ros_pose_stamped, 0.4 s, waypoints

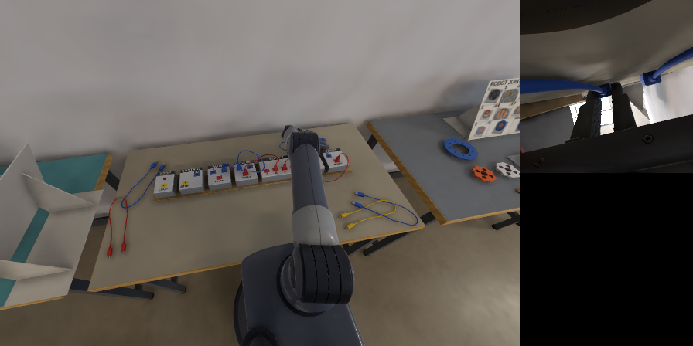R 673 -327 15, -7 -89 -46, 100 -8 0, 15. Base. Head -10 54. Camera 14 140 770, 58 -10 -81, -18 -98 0
pose: {position: {x: 0.6734, y: -0.3272, z: 0.0151}, orientation: {x: 0.628, y: 0.578, z: -0.383, w: 0.353}}
gripper: {position: 0.0148}
base: {forward: 0.0000, left: 0.0000, turn_left: 0.000}
head: {pan: -0.176, tilt: 0.943}

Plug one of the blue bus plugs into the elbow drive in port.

pose: {position: {x: 0.6719, y: -0.3242, z: 0.0488}, orientation: {x: 0.653, y: 0.570, z: -0.375, w: 0.329}}
gripper: {position: 0.0000}
base: {forward: 0.0001, left: -0.0002, turn_left: 0.000}
head: {pan: -0.174, tilt: 0.943}
